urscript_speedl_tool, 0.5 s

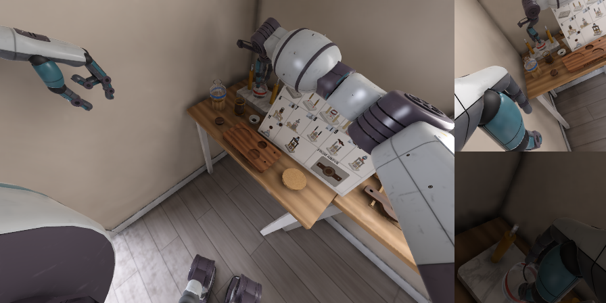R 170 441 717, -2 100 -1, 51 1 86, 37, tips 22 28 153, 30 84 155, 5 86 154. L -354 263 347, 0 100 0, -66 0 -75, 22, tips 21 -29 154, 22 -87 155, 9 -55 93. Base. Camera 556, 0 83 55, 100 0 0

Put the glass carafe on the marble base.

speedl(in_tool([-0.007, 0.010, 0.018, -0.01, 0.01, 0.00]), a=5) # right
rq_move(207) # right
set_thumb([0.000, 0.000, 0.000]) # right
set_index([0.000, 0.000, 0.000]) # right
set_middle([0.000, 0.000, 0.000]) # right
speedl(in_tool([0.000, 0.000, 0.000, 0.00, 0.00, 0.00]), a=5) # left
rq_move(209) # left
set_thumb([0.000, 0.000, 0.000]) # left
set_index([0.000, 0.000, 0.000]) # left
set_middle([0.000, 0.000, 0.000]) # left
set_base([0.000, 0.000, 0.000])
